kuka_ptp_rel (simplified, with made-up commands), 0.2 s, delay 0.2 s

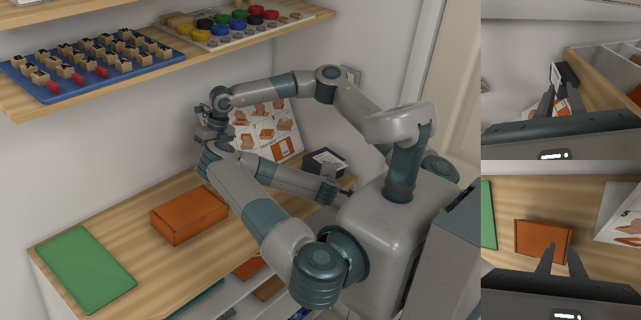R joints 106 14 -105 78 -66 70 -119, 680 24 138, 1 24 -97, -4 -97 -24, 30. L joints 94 -9 -112 121 9 -67 15, 438 -314 100, 49 -77 -40, -22 34 -91, 31. Torso joints 580. Base. Camera -282 811 1055, 59 -57 -57, -69 -73 2

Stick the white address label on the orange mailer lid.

L: PTP_REL {A1 -7.23, A2 -1.25, A3 -2.17, A4 -4.34, A5 -12.39, A6 -3.04, A7 0.52}
